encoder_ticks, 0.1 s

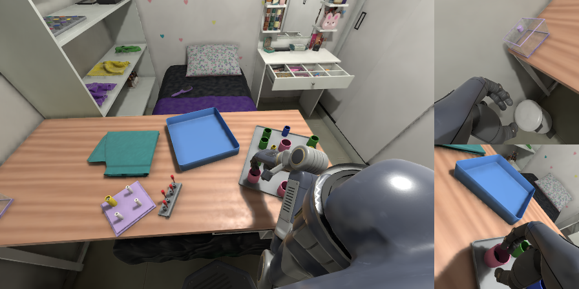R joints 76 -2 -31 126 26 -97 -37, 342 -335 106, 0 2 -100, 100 3 0, 32, tips 15 23 124, 24 70 125, 6 70 125, -10 40 66, -21 39 60. L joints 85 26 -44 118 10 -100 19, 342 495 166, 0 0 -100, -61 -80 0, 29, tips 14 -25 124, 24 -69 125, 6 -69 125, -10 -40 66, -21 -39 60. Torso joints 656. Base. Head -26 49. Camera 102 -34 665, 59 -29 -75, -44 -90 0
2916,2029,1697,3480,2349,943,1623,32,15,23,124,24,70,125,6,70,125,-10,40,66,-21,39,60,3020,2347,1553,3386,2160,910,2260,29,14,-25,124,24,-69,125,6,-69,125,-10,-40,66,-21,-39,60,656,0,0,2048,1749,2601

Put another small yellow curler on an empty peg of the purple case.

2960,2071,1760,3446,2377,931,1605,32,15,23,124,24,71,125,6,70,125,-10,40,66,-21,40,60,3020,2347,1553,3387,2160,910,2260,29,14,-25,124,24,-69,125,6,-69,125,-10,-40,66,-21,-39,60,656,0,0,2048,1750,2601
